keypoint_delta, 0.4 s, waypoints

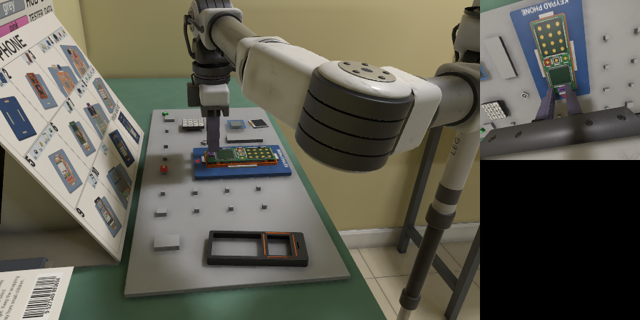R -42 326 676, 0 100 0, 15 0 -99, 20. Camera 381, 1 47 88, 100 -3 0

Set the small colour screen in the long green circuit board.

R530489560488499536507500463
